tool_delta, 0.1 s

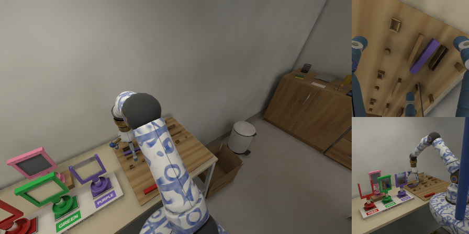R -242 661 520, 0 100 0, -46 0 89, 142, tips 0 -80 147, 69 40 146, -70 40 146. Base. Camera 1618, 0 65 76, 100 0 0

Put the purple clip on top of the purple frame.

R494507520499500501500t500500500i500500500m500500500
